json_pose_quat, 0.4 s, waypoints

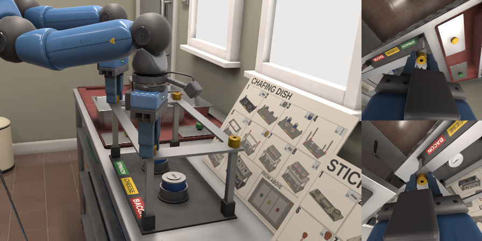R 492 -581 192, 0 0 -100, 53 85 0, 31. L 496 -201 193, 0 0 -100, 59 81 0, 32. Base. Camera 296 -1256 490, 34 88 -32, 94 -35 4
{"right": {"position": [0.492, -0.581, 0.192], "rotation": [0.002, 0.274, 0.962, 0.000], "gripper": 0.031}, "left": {"position": [0.496, -0.201, 0.193], "rotation": [0.001, 0.307, 0.952, 0.000], "gripper": 0.032}, "base": [0.000, 0.000, 0.000]}

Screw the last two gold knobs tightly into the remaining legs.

{"right": {"position": [0.493, -0.581, 0.192], "rotation": [0.001, 0.139, 0.990, 0.000], "gripper": 0.036}, "left": {"position": [0.496, -0.201, 0.192], "rotation": [0.001, 0.169, 0.986, 0.000], "gripper": 0.036}}
